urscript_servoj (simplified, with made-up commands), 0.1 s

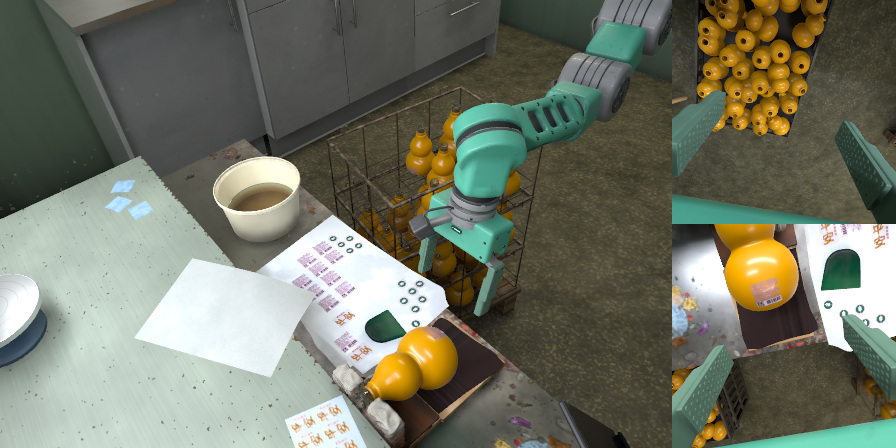R joints -12 4 52 55 135 124 147, 571 -120 889, 21 1 -98, 4 -100 0, 104. L joints 32 -38 88 61 122 145 90, 350 454 899, 0 0 -100, 0 -100 0, 104. Torso joints 258. Base. Camera 977 245 1536, -37 -63 -68, -80 59 -11
right: servoj([-0.2156, 0.0776, 0.9121, 0.9580, 2.3523, 2.1580, 2.5581])
right: rq_move(0)
left: servoj([0.5569, -0.6705, 1.5420, 1.0722, 2.1344, 2.5282, 1.5783])
left: rq_move(0)
set_torso([0.258])
set_base([0.000, 0.000, 0.0000])

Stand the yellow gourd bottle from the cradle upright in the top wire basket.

right: servoj([-0.2262, 0.2321, 0.7861, 0.8795, 2.4317, 2.0057, 2.6479])
left: servoj([0.5574, -0.6709, 1.5430, 1.0706, 2.1339, 2.5300, 1.5768])
